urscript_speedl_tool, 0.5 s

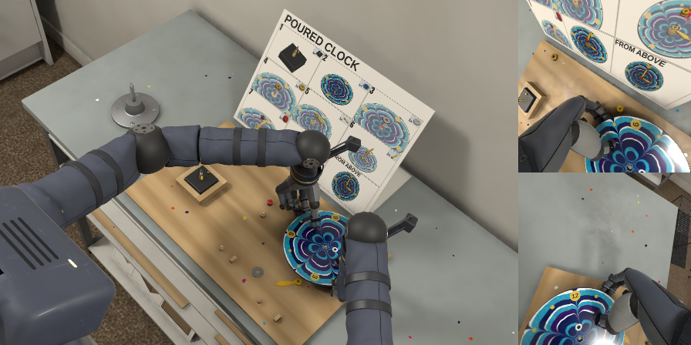R 240 1072 541, -25 82 52, 36 57 -74, 32, tips 15 23 124, 24 70 125, 6 70 125, -10 40 67, -21 39 60. L 177 1073 673, 24 82 -52, 35 -57 -74, 32, tips 15 -23 124, 24 -70 125, 7 -70 125, -10 -40 66, -22 -39 60. Base. Camera 1112, 5 80 59, 100 -6 0

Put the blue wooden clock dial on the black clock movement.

speedl(in_tool([0.000, 0.000, 0.000, 0.00, 0.00, 0.00]), a=5) # right
rq_move(210) # right
set_thumb([0.000, 0.011, 0.000]) # right
set_index([0.000, -0.014, 0.000]) # right
set_middle([0.000, -0.014, 0.000]) # right
set_ring([0.000, 0.000, 0.000]) # right
set_little([0.000, 0.000, 0.000]) # right
speedl(in_tool([0.000, 0.000, 0.000, 0.00, 0.00, 0.00]), a=5) # left
rq_move(205) # left
set_thumb([0.000, -0.002, 0.000]) # left
set_index([0.000, 0.017, 0.000]) # left
set_middle([0.000, 0.017, 0.000]) # left
set_ring([0.000, 0.000, 0.000]) # left
set_little([0.000, 0.000, 0.000]) # left
set_base([0.000, 0.000, 0.000])
